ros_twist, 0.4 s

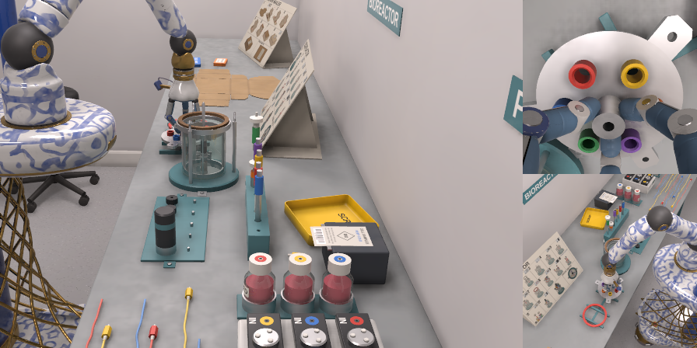R 347 324 68, 0 -1 -100, 80 60 -1, 18, tips 0 -17 146, 14 9 146, -15 9 146. Base. Camera 702 -1297 668, -7 91 -41, 100 9 3

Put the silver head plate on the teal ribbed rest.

twist: {linear: {x: -0.001, y: 0.000, z: -0.055}, angular: {x: 0.00, y: 0.00, z: 0.00}}
gripper: {position: 0.004}
thumb: {thumb_x: 0.000, thumb_y: 0.000, thumb_z: 0.000}
index: {index_x: 0.000, index_y: 0.000, index_z: 0.000}
middle: {middle_x: 0.000, middle_y: 0.000, middle_z: 0.000}
cmd_vel: {linear: {x: 0.000, y: 0.000}, angular: {z: 0.000}}
